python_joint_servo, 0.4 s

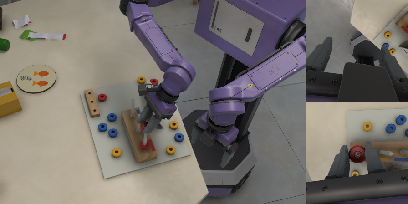R joints 98 10 81 85 -80 -103 -53, 576 15 181, 48 -15 -87, -30 -95 0, 33. L joints 147 19 19 88 -5 -79 41, 549 240 265, 0 0 -100, 0 -100 0, 94. Torso joints 702. Base. Camera 1068 460 1098, -49 -41 -77, -70 71 6
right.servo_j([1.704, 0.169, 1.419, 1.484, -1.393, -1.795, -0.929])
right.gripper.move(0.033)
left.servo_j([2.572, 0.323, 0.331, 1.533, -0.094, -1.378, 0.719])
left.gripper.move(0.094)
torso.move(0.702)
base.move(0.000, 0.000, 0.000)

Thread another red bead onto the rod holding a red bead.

right.servo_j([1.693, 0.163, 1.409, 1.483, -1.411, -1.780, -0.926])
right.gripper.move(0.023)
